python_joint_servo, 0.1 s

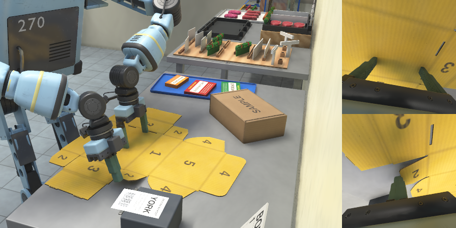R joints 84 23 -98 73 -122 56 -130, 593 -128 34, 37 6 -93, -21 98 -2, 0. L joints 95 17 -119 94 -115 62 -76, 441 79 16, 17 5 -98, -26 97 0, 109. Torso joints 488. Base. Camera 1294 -691 659, -60 67 -44, 73 68 2
right.servo_j([1.473, 0.400, -1.704, 1.272, -2.131, 0.970, -2.274])
right.gripper.move(0.000)
left.servo_j([1.656, 0.301, -2.075, 1.648, -2.000, 1.078, -1.328])
left.gripper.move(0.109)
torso.move(0.488)
base.move(0.000, 0.000, 0.000)

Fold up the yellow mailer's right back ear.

right.servo_j([1.499, 0.399, -1.693, 1.305, -2.104, 0.982, -2.301])
left.servo_j([1.643, 0.275, -2.087, 1.611, -1.989, 1.092, -1.340])
left.gripper.move(0.110)
torso.move(0.487)
